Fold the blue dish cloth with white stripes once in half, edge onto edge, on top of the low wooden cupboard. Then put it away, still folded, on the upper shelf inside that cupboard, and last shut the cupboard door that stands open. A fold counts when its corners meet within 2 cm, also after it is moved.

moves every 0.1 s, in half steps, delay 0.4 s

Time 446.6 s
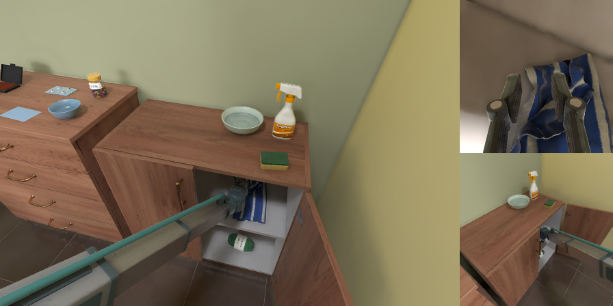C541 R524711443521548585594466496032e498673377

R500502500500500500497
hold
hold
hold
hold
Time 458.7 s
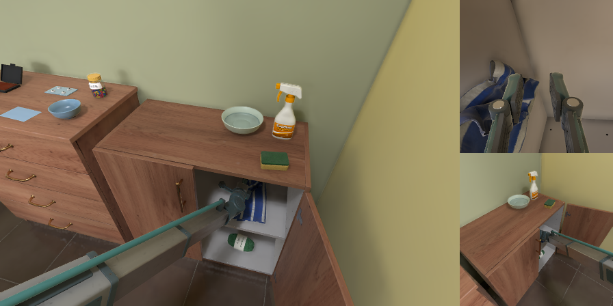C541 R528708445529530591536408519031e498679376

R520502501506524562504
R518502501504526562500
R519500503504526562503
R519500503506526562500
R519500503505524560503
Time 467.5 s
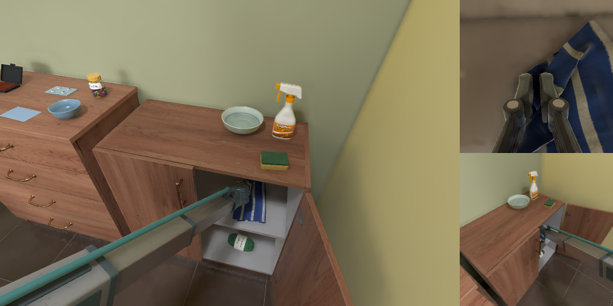C541 R528719449519557580597500477012e503675385

R499484496
R501476494502500500513
R501466492502500500500
R500466490502500500512
R498468490502500500500
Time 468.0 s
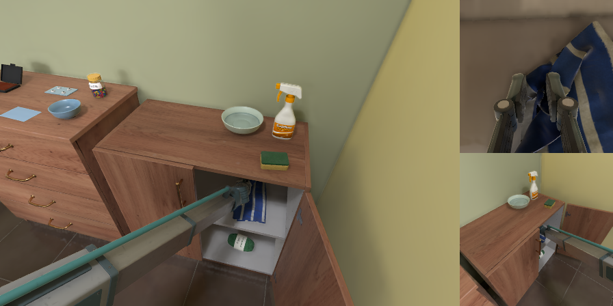C541 R528717449519557580597500477027e503674385

R499476492
hold
hold
hold
hold
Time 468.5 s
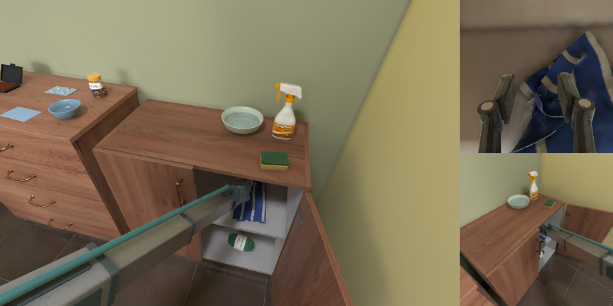C541 R528711447519556580597500477044e503668383

R500500500499496494500
R498500498500492486500
R493498497498484474500
R487496496496478462500
R485496496494472452500
R483496495493468446500
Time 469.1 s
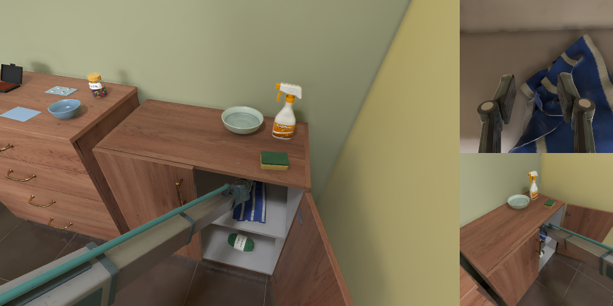C541 R528710446519556581598498478044e503668382

R483496495493466442500
R483496493493464442500
R483496493495466444500
R485496494496470450500
R489496496496476462500
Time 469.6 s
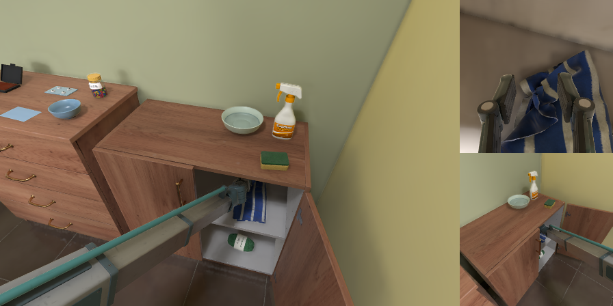C541 R525709445521552583594467497044e499669380

R492498499496484474500
R496498499498492486500
hold
hold
hold
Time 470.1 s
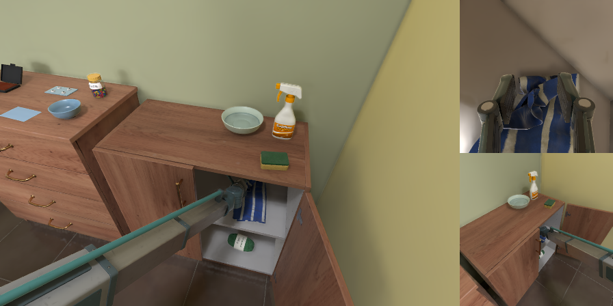C541 R522708444521548586574436518044e496670378

R502502502501502506497
R505502503502506512500
R511504504504514526500
R515504506504522538481
R519506505506530548500
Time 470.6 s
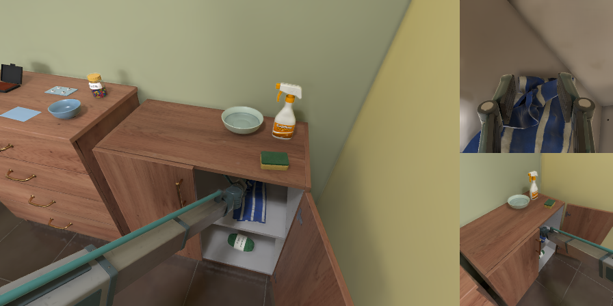C541 R521708444521547586572433520044e496670377

R519508507504532552476
R521508507505534556500
R522508509505534556495
R521508507507534556500
R519508507506532552493
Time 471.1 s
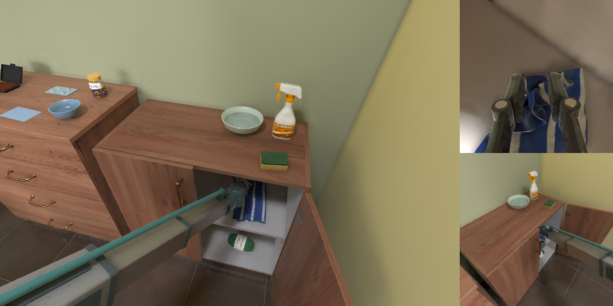C541 R524709445521550584589455504012e499670380

R515514506504526540500
R509522507500518528500
R503528508499508516500
R501530506
R499526504498500502500
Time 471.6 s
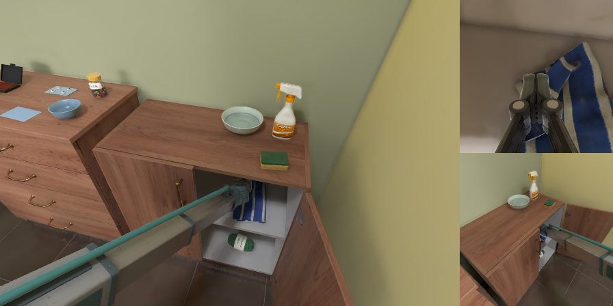C541 R528710447520555581598491482000e503669382

R496522501
R494518501
R496516501
R498512500
hold
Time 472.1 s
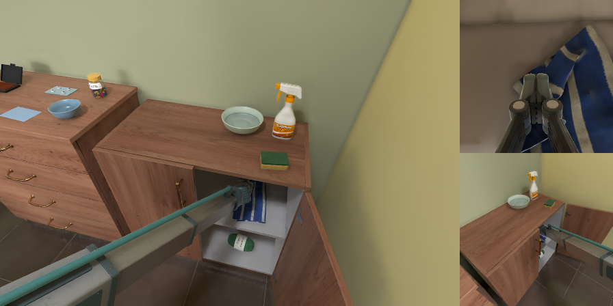C541 R529716448519557580597500477000e505673385

hold
hold
R500492500
R500484500500500500510
R498474498
R497470496502500500529
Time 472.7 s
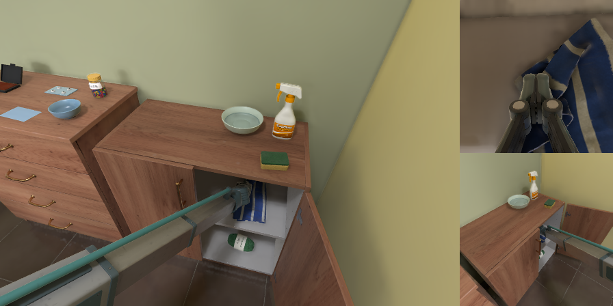C541 R528719448519557580597500477000e504675385

R497470494
R497472494502500500537
R499474494
R499478494502500500500
R499486496
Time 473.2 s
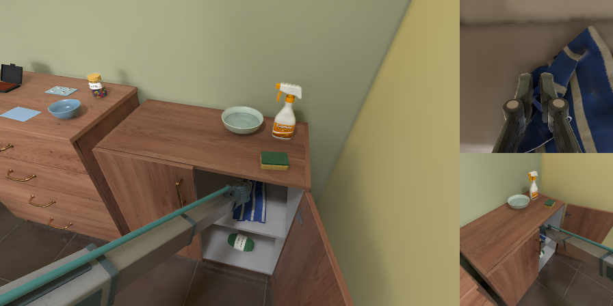C541 R528714448519557580597500477020e504671384

hold
R500498500
hold
hold
R496496490502500500503
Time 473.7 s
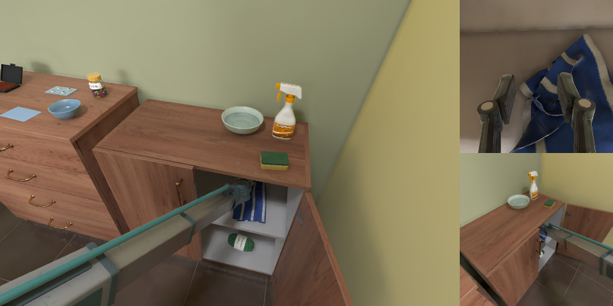C541 R528710447519556581597500477044e503668383

R492494477504500499513
R485490456508500497500
R480486440510500496521
R477484431512500496500
R477484431512500498505
R481488442510500498500
R487490459
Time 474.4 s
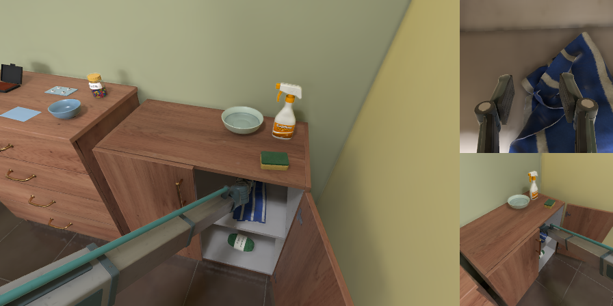C541 R526708442520553582597500477058e501668376

R492494477
hold
hold
hold
R498500488
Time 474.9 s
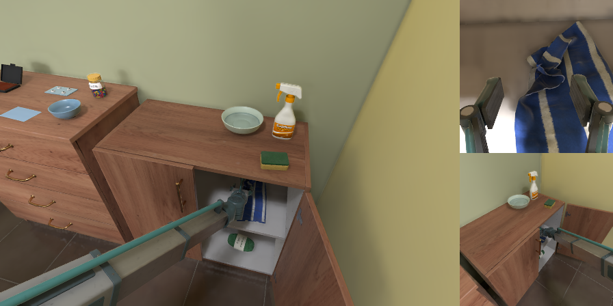C541 R522705429520547586597500477069e496667363

R494500473
R487500443498500500500
R479500420496500501500
R474498399494500501500
R472498389494500501500
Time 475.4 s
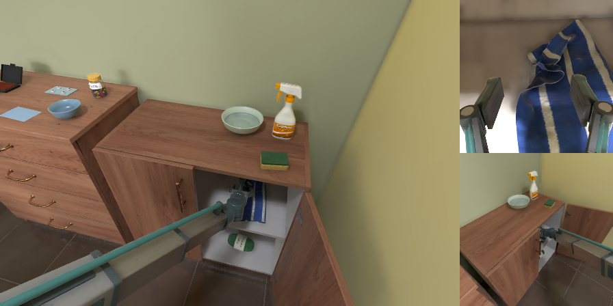C541 R522705427520547586597500477070e496667361

R474496389492500503500
R475498397
R481500420494500503500
R485500446496500501500
R494500473
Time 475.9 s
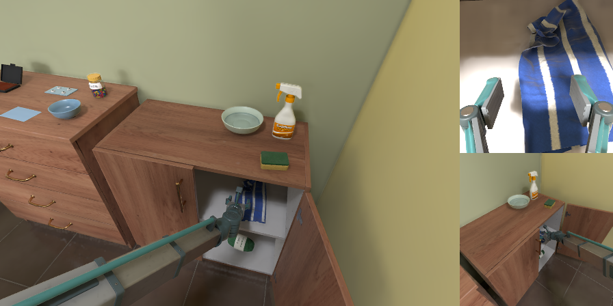C541 R516705406520551584597500477069e490664342

hold
R500500498
hold
hold
R500500500499496494500
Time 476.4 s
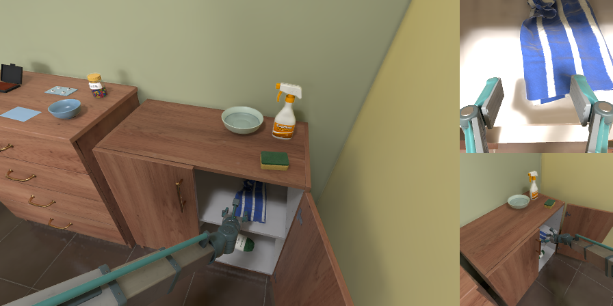C541 R514705394520553583597500477069e487662332

R500500498498490488500
R499500494494480477500
R499500492492470465500
R500500490490460453500
R500500490489454445500
R500500488489450441500
R500498488488450439500
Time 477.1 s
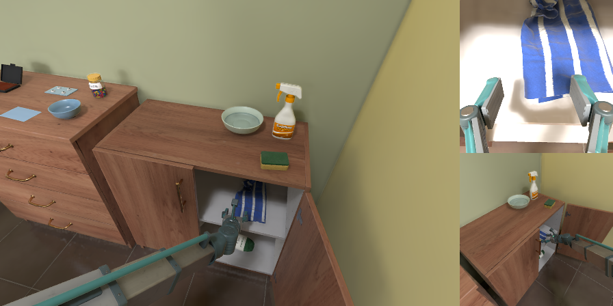C541 R514705393518553583598491484070e488662331

R500500488488450439500
R500500488489450441500
R500500488487448441500
R500500488486448439500
R500500488488448439500
